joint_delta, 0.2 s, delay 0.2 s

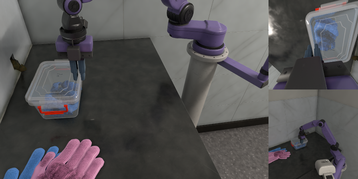R joints 43 -45 33 91 0 54 -59, 525 -70 108, 4 1 -100, 88 -47 4, 11. Camera 680 451 495, -44 -62 -65, -83 56 2

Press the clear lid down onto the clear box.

R489513518474497530500489
